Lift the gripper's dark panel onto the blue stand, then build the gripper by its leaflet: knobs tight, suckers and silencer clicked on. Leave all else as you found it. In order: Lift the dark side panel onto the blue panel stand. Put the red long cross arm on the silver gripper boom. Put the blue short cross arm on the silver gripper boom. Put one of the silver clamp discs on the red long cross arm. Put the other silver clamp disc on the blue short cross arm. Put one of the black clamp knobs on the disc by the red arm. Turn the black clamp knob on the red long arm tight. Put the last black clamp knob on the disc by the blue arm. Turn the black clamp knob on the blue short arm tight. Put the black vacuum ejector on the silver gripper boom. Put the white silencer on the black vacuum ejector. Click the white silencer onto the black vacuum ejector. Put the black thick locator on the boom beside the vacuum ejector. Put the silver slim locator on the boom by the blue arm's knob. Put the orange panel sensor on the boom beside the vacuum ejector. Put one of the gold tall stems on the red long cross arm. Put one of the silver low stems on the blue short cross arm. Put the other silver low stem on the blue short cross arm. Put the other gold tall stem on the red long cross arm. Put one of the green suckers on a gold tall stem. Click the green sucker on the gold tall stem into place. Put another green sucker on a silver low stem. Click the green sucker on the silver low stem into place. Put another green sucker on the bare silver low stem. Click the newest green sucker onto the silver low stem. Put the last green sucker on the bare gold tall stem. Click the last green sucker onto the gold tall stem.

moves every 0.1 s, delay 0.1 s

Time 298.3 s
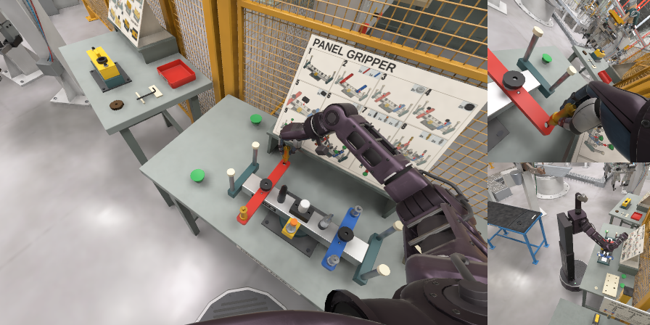C555 R533637356499600502410498544003t513527604i521548607m505536603r491536547l482535543e583595288 E492555

R503505502
R501502500499500502500
R499500499
Rt502513496i497487495m500502501
hold
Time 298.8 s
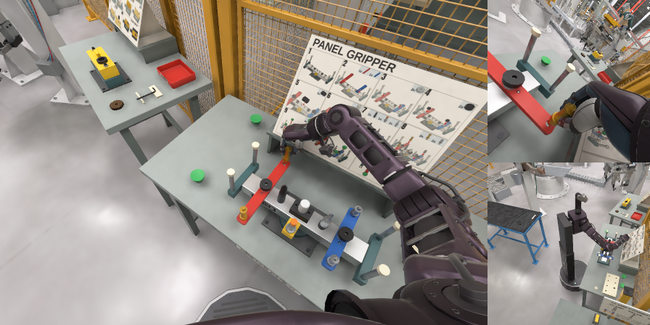C555 R534639357492600499411494544003t513527604i521548607m505536603r491536547l482535543e582596288 E492555

hold
R499501499500500501500
R499503498501500501500
R499504498
R500504499
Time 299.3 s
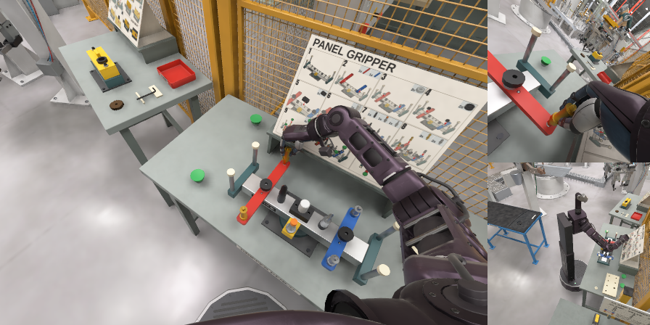C555 R534640357491600499411493544003t512527604i521548607m505537604r491536547l482535543e582596287 E492555

R500503499i496486495m501502502
hold
hold
hold
R499504499
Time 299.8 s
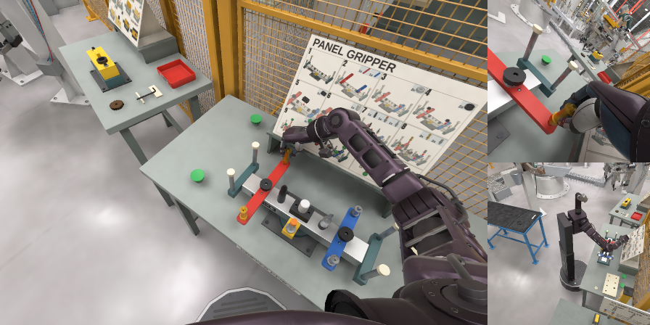C555 R534641357491600499411492544003t513527604i521549607m505536604r491536547l482535543e582597287 E492555

R499508499
R498511499
R499510499
hold
R499502499
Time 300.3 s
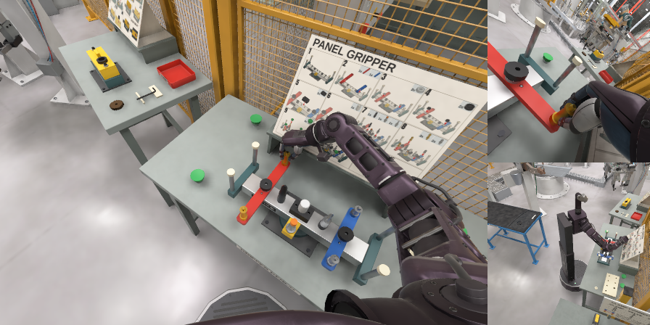C555 R534646357491600499411492544003t513527604i520549607m505536604r491536547l482535543e581598287 E492555

Rm500504502
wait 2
R499501499t501506499i499493498m500501501
Rt501500500i501500500m500499500
Rt500498500i500502500m500502500
Rt500496500i500504500m500505500
Rt500490499i499510498m501518500r500500501l500500501
Rt500480500i498519498m501536501r500499504l500499503
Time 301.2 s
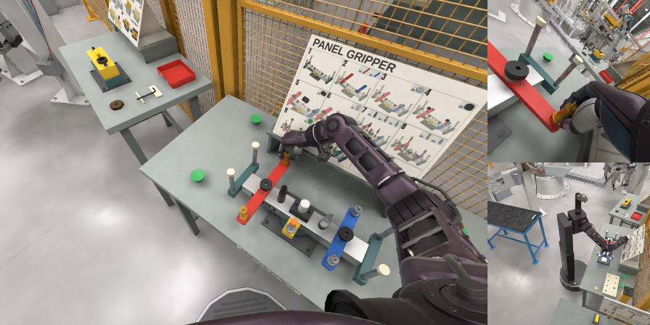C555 R534646357491600499411493544007t513525605i521551607m505538604r491536547l482535543e581598287 E492555

Rt500474500i499526498m500537499r500499503l500499502
Rt500483500i499519499m500526499r500499505l500499504
Rt500493500m500510500r500500503
Ri500502500m500502501l501499503
Rt500501500m500499501r500500502l501499502
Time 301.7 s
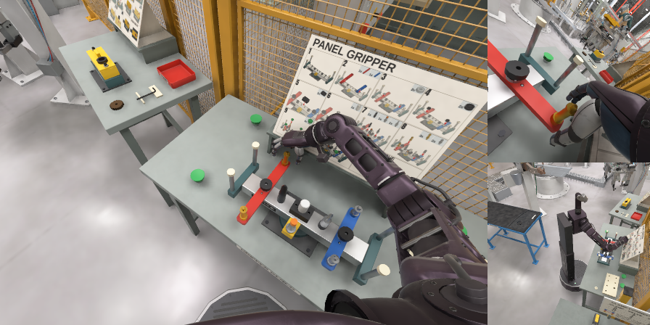C555 R534646357491600499411493544066t512500605i519578605m505579604r491535553l481533548e581598287 E492555

Rl501500501
Rl500500501
Rr500499501
R499498499
hold
R500487499
R499467500
R496451500500501500500
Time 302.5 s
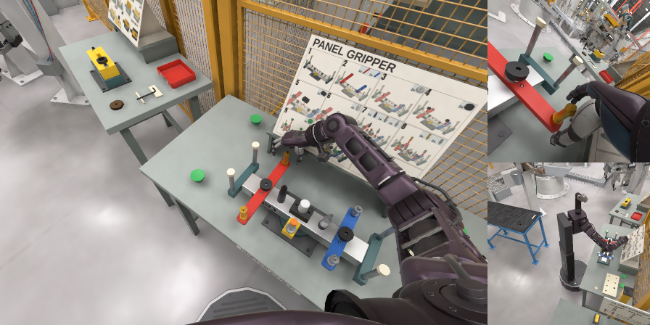C555 R534645357491600499411493544065t512501605i520578605m505578605r491534555l482533550e581598287 E492555

R489446499500502500500
R477454498500506499500
R462470497500510499500
R450488496499513499500
R445502496499514499500
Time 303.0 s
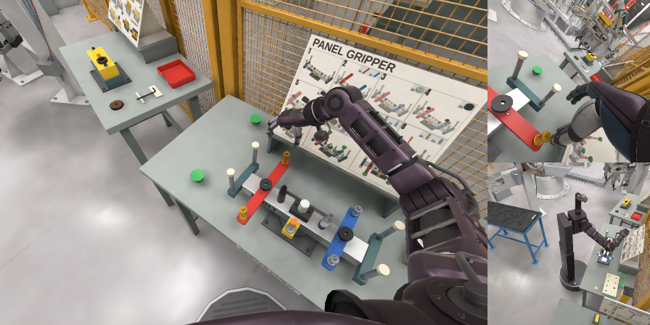C555 R526623357493600500414494551065t512501605i520578605m505578605r491534555l482533550e583592290 E492555

R445513496500514498500
R446519496500514498500
R448522496500514498500
R448523496500514499500
R448523495500514498500
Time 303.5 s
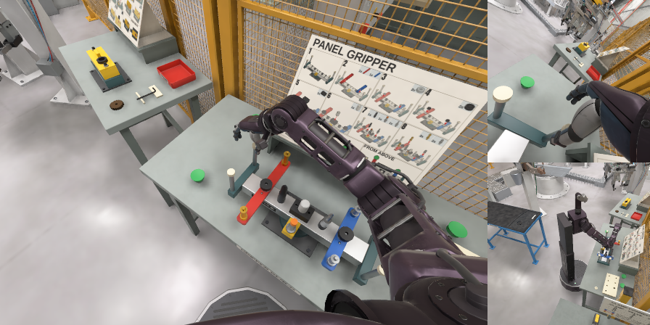C555 R500629355496600500429497570065t512501605i520578605m505578605r491534555l482533550e567600295 E492555

R447524495500513498500
R448525495500513498500
R450526496500513499500e455505502
R451530496499513499500e454501501
R455533497500512498500e453501498
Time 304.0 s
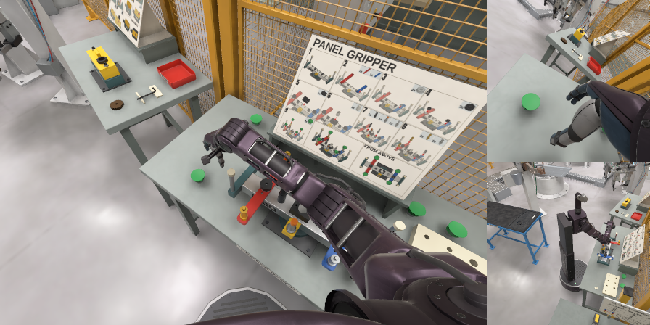C555 R476641353498600500446499584065t512501605i520578605m505578605r491534555l482533550e544607295 E492555

R463539496500510498500e455503492
R475542497500507499500
R487536498500504500500
R495521498
R500507499
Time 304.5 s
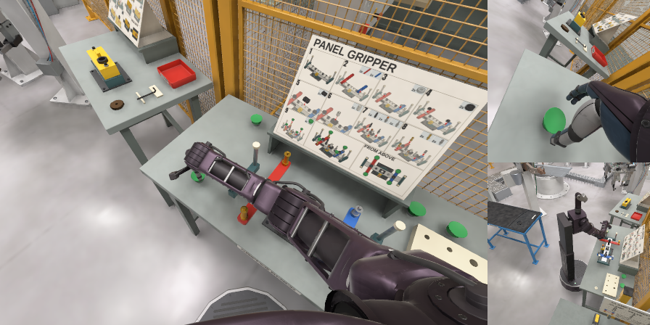C555 R461657352500600499459501591065t512501605i520578605m505578605r491534555l482533550e525607292 E492555

hold
hold
hold
hold
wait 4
R501513500t500504500i500494500m500495500e500498503
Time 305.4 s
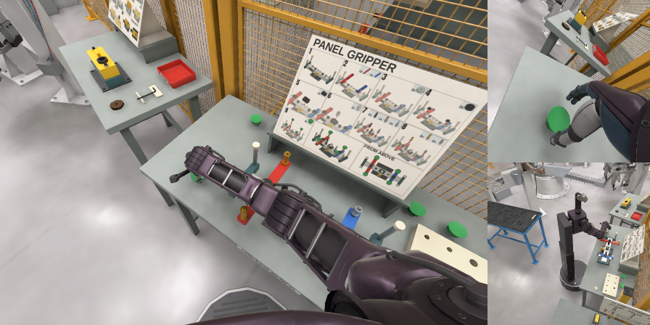C555 R460661352500600500460500591065t512501605i520578605m505578605r491534555l482533550e524607292 E492555

R502523500e498495505
R502521500i500494500m500495500e498496504
Rt500503500i500494500m500495500
Rt500503500i500494500m500495500
R500499499t500504500i500495500m500495500
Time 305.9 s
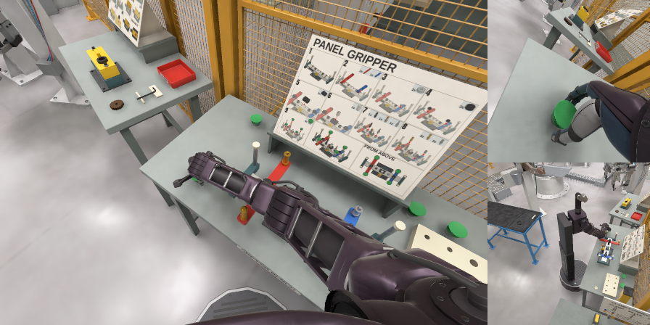C555 R461667352500600500460500591052t513505605i520569605m505571605r491534555l482533550e524606293 E492555

Ri500495500m500495500
Rt500504500i500495500m500495500
Rt500504500i500495500m500495500
Rt500504500i500495500m500495500
Rt500499500i500501500m500495500
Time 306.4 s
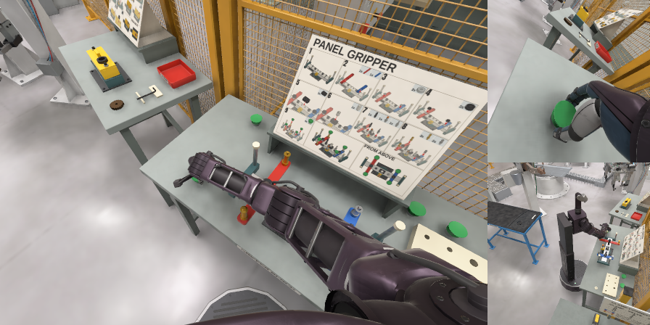C555 R461667352500600500460500591041t512510605i520563605m505563605r491534555l482533550e524606293 E492555

Ri500501500m500495500
Rt500502500i500499500m500499500
Rt500509499i500496499m500498499r500500499l501500499
Rt501514498i500493499m500497498r500500497l501500498
Rt501512499m500496498
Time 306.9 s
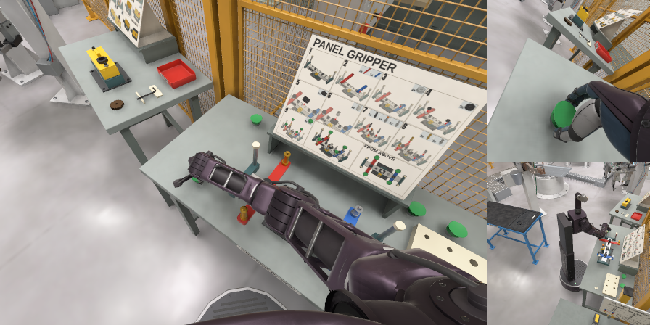C555 R461667352500600500460500591038t512510605i520562605m505561605r491534555l482533549e524606293 E492555

Rt501510499m500495498l501500498
R500491492500497500500i499494499r500500498l501500498
R500476479500491500500r500500498
R504465465500486500500r500500498l500500498
R507463457500482500500t500511499i499494499r500500498l500500498
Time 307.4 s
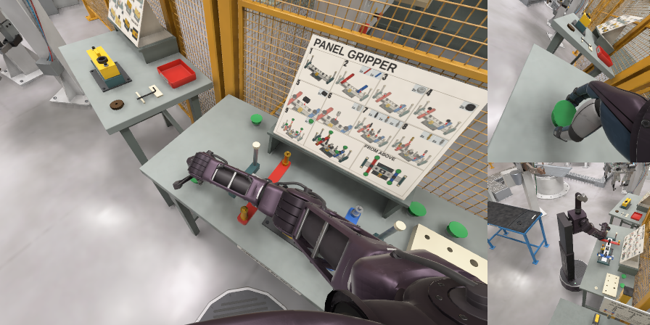C555 R461662348500600500453500588037t513511604i520562605m505561605r492534551l483533546e528607293 E492555

R511468455500480499500r500500498
R513470456499478499500r500501498l500501498e539496503
R516471460499478499500r500501498
R520471464499478500500
R524472467499478500500
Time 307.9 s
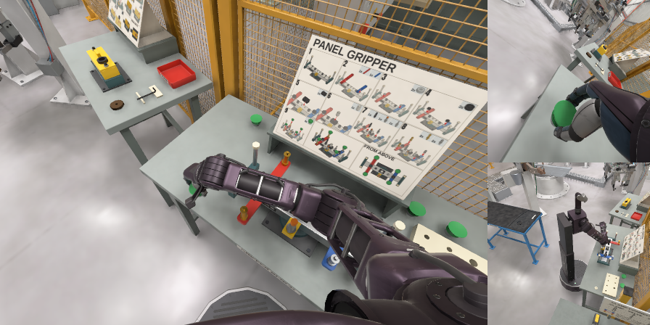C555 R467646328501600500426500568037t512511604i520562605m505561605r492534548l482534544e547608293 E492555

R527472470498479499500
R531472473499479499500
R534473477499479499500
R538473480499478499500
R542474483499478499500
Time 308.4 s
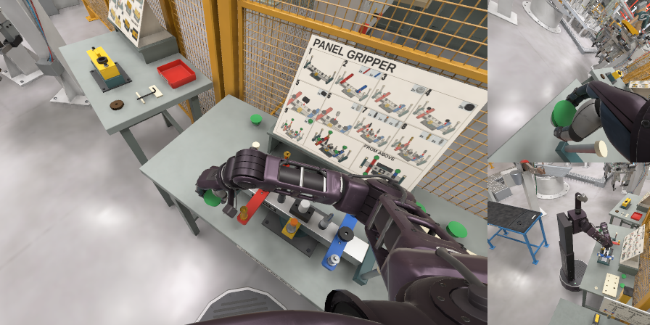C555 R482633315501600500407501537037t512511604i520562605m505561605r492534548l482534543e566601295 E492555

R540482487499481500500
R535494492499484500500
R524502495499489500500
R511503498
R502501499499498499500
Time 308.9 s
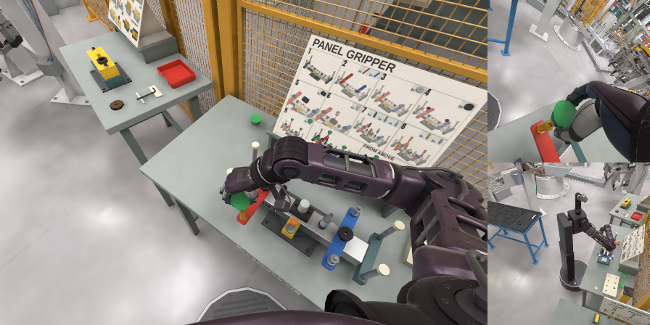C555 R498628310501600500401501511037t512511604i520562605m505561605r492534548l482534543e584589292 E492555

R499500500
hold
hold
hold
R500503500
R501506500499500500500
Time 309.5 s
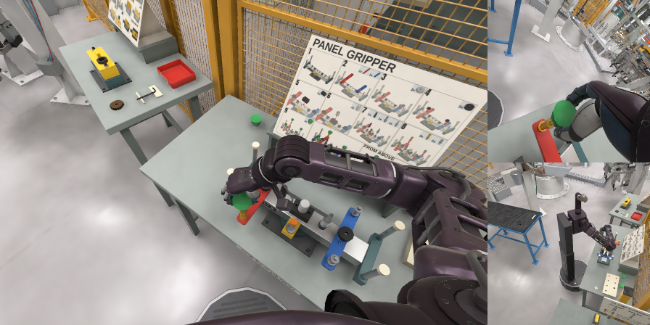C555 R499628310502600499401502510037t512511604i520562605m505561605r492534548l482534543e585589292 E492555

R501507500498500501500
R501506500498500501500
R500504500t502511499i499493499m500495499r500501499l500501500
hold
hold
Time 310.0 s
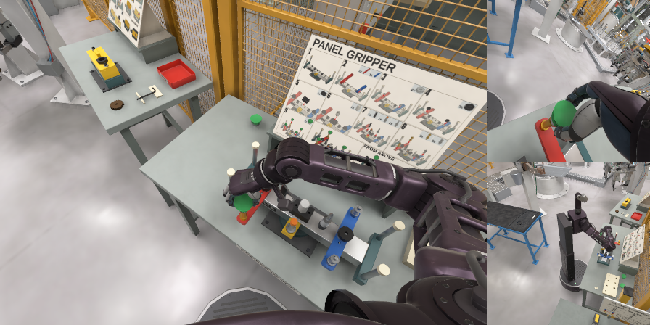C555 R500631310501600497401501510037t512511604i520561605m505561605r492534548l482534543e585590291 E492555

R499500500
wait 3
Rt500512499r500501500l500501499
hold
hold
R498500499
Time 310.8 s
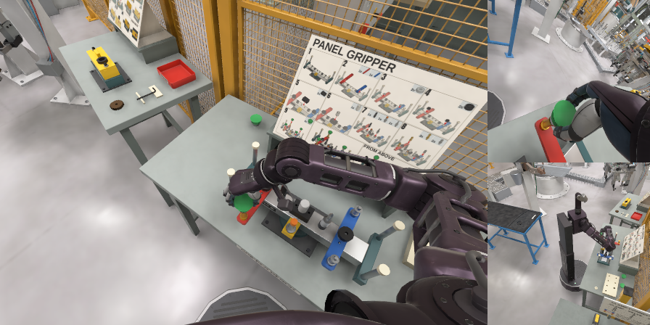C555 R500631310501600497401501510037t513511605i520561605m506560605r492536547l482535543e585590291 E492555

hold
hold
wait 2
R498501500
R498503500
R498505499
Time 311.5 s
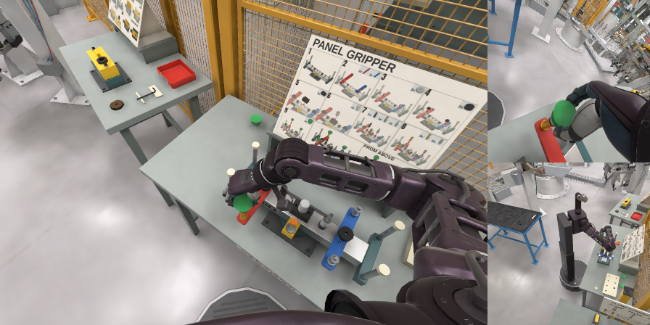C555 R499632310501600497401501511037t513511605i520561605m506561605r492536547l482536542e585590291 E492555

hold
hold
R499500500
Rt499511498
hold
hold
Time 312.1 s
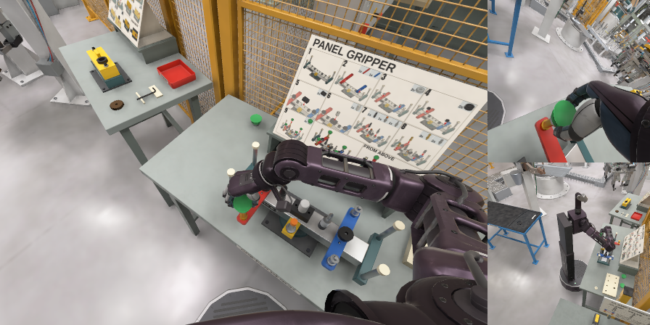C555 R499633310501600497401501510037t513511605i520561605m506561605r492536547l482536542e585591291 E492555

R499502499
R499503499
R499503499
Rt502512499i500494499
hold
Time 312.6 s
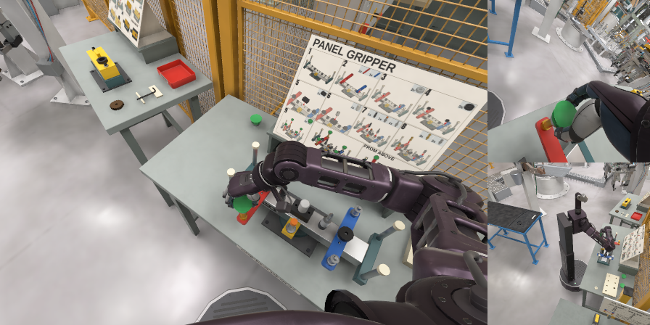C555 R499634310501600497401501510037t511511604i520561605m506561605r492536547l482536542e585591290 E492555

hold
Rt501506500i499497500m500498500
Rt499500500i499500500m499500500
R499500500t499498500i500502500m500502500
Rt500496500i500504500m500504500
Rt500492500i500512500m500512500r500500501l500499501
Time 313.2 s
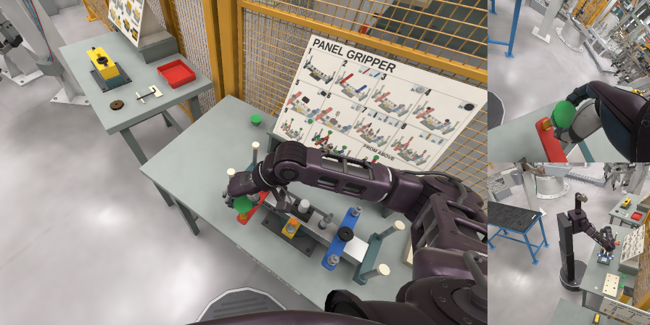C555 R499634310501600497401501510040t511509604i520562605m505561605r492536547l482536542e585591290 E492555

Rt501494500i500510500m500510500r500499504l501497503
R499499499t501498500r500499503l500499503
Rt501502500i500501500r500498505l500500504
Rr500500503l500500504
Rr499500503
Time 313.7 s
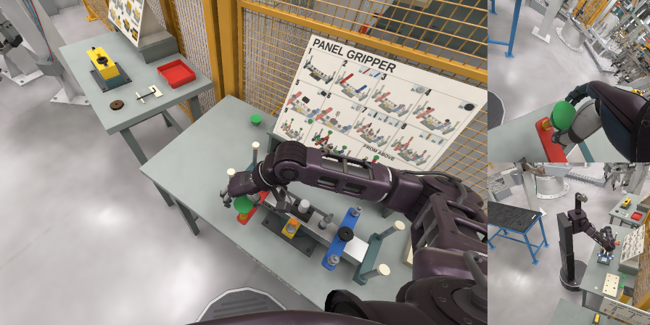C555 R499633310501600497401501510056t512504604i520573606m505572605r492535551l482534546e585591290 E492555

R500498499501500500500r500500502l501499502
R500495497503500501500l500500501
R501490497503500501500r500500501l500500501
R502484497r500500501l500500501
R509483498
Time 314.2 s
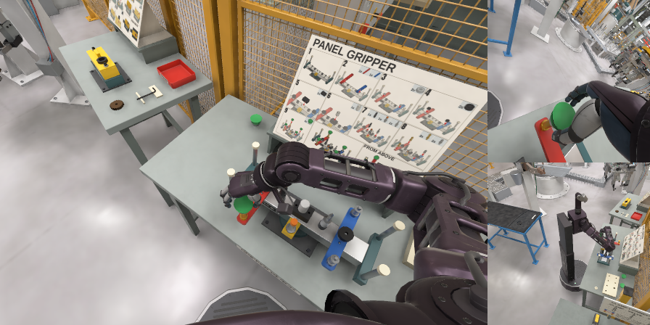C555 R499632310500600499401500510054t512505604i520572606m505572605r492534555l482533549e586590290 E492555

R520488497
R523496497
R517502497
R508506498
R501509499
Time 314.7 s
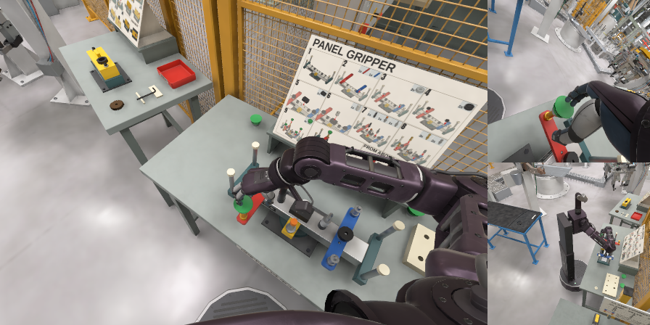C555 R507627309500600500401500511054t512505604i520572606m505572605r492534555l482533550e592585287 E492555

R499511500
R499512500
R501513500
R501512500i500501500m500501501
R501509501
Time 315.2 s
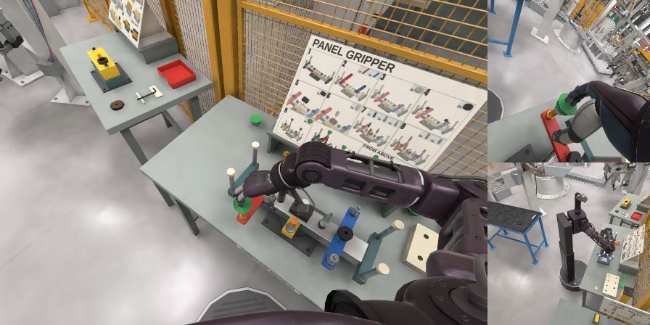C555 R507630309498600500401498510054t512505604i520572605m505572604r492534555l482533550e593586286 E492555

R500504501
R499499501m500501502
R497493500
R489491501
R477494502
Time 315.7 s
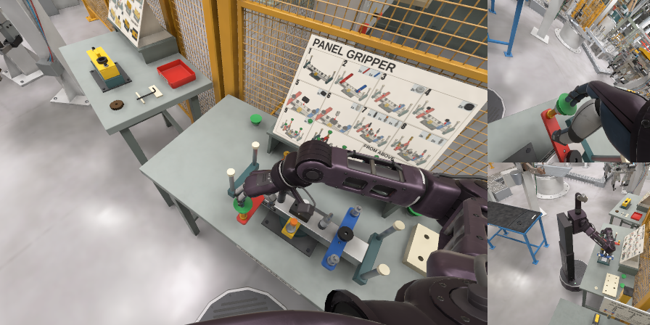C555 R508629309499600500401499511055t512505604i520573605m505573606r492534555l482533550e593585286 E492555

R473503503m500499499
R480511502
R491515501
R498514499
R500509498
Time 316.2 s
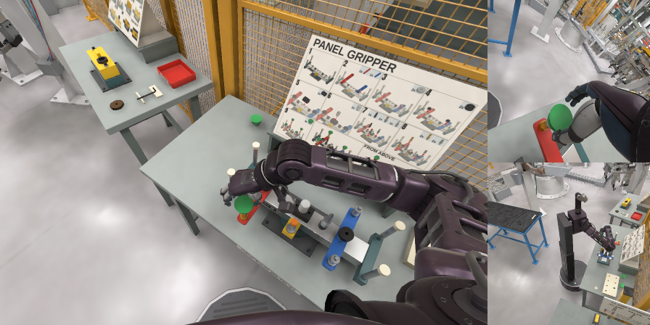C555 R500631310500600499401500510055t513505604i520573605m505572605r492534555l482533550e586590290 E492555

R499504499
hold
hold
hold
Rt500505500i500495500m500495500
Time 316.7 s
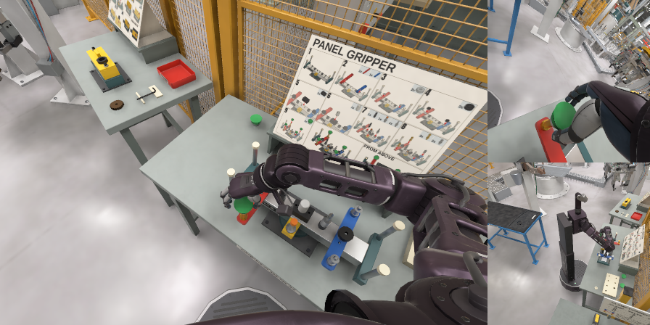C555 R499633310500600499401500510055t513505604i520573605m505572605r492534555l482533550e586591289 E492555

hold
Rt500505500i500495500m500495500
Rt500505500i500495500m500495500
Ri500495500m500495500
Rt500504500i500495500m500495500
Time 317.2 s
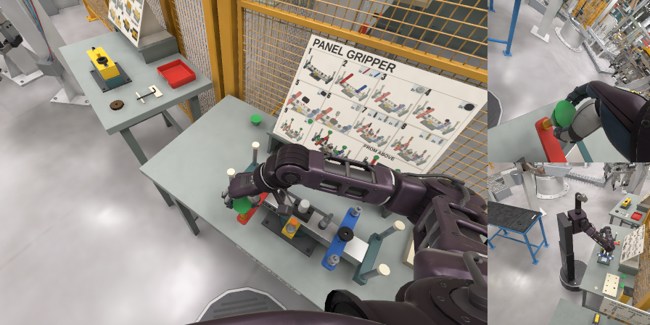C555 R499633310500600499401500511042t513511604i520566605m505566605r492534555l482533550e585591289 E492555

Rt500499500i500495500m500500499
Rt500503500i500499500m500499500
Rt501509499i499498499m500497499r500500499l500500499
Rt501515498i499496499m500494499r500500497l501500498
Rt501513498i499495499
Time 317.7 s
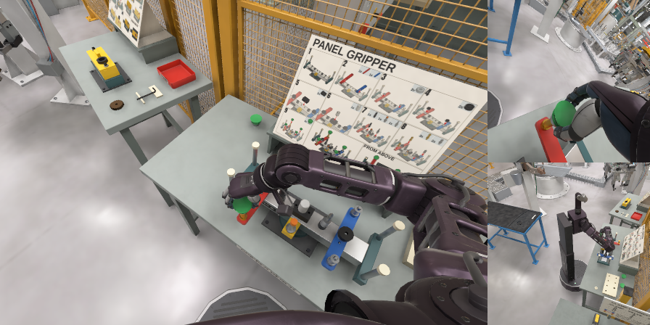C555 R499633310500600499401500511039t513512604i520564605m505564605r492534555l482533550e585591289 E492555

Rt500513498i500493499m500493498l501500498
Rr500500498l500500498
Rr500500498l500500498
Ri499493499r500500498l500500498
hold
R499499499r500500498l500501498
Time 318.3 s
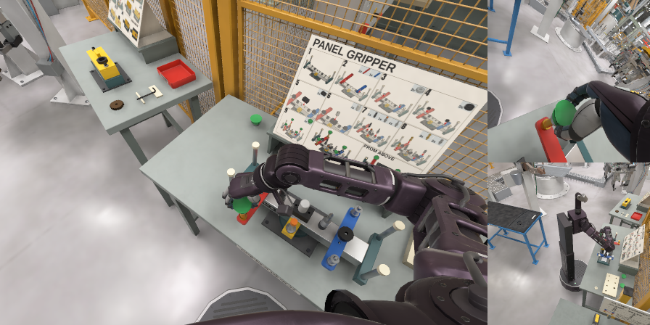C555 R499633310500600499401500511038t512513604i520564605m505563605r492534550l482533546e585591289 E492555

R499498499
R499497499
R499496500t501512498r500501498l500501499
R499496500
hold
hold
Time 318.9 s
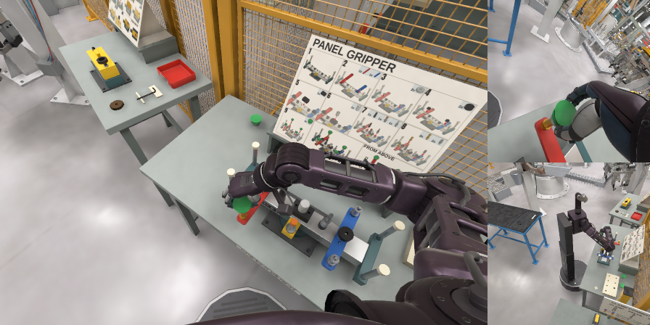C555 R499632310500600499401500511038t512513604i520564605m505563605r492535548l482535544e585591290 E492555

R499499499r499501499l500500499
hold
hold
R499503499
R499507499
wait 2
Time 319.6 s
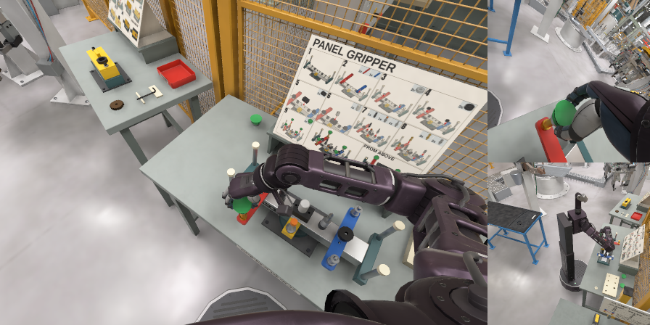C555 R499633310500600499401500511038t513513604i520564605m505563605r491536547l482535543e585591289 E492555

hold
hold
Re500504497
Re497515490
Re493525483
Re489529480
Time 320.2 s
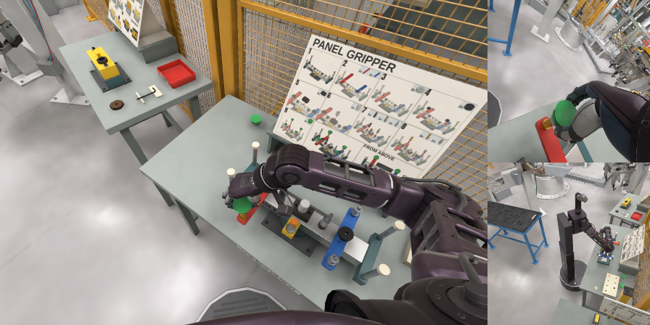C555 R499633310500600499401500510038t512513604i520563605m505563605r491536547l482535543e585593288 E492555

Re486530479
Re483531477
Re479531477
Re478528478
hold
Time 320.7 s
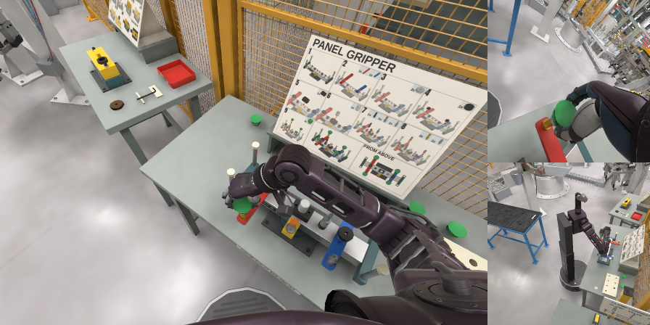C555 R499634310499600499401499510038t512513604i520563605m505563605r491536547l482535543e578608278 E492555

hold
hold
Rt501508500i500497500m500497500
R499501500t500501500i500499500m500499500e503497502
R499500500t500498500i500502500m500502500e505495504
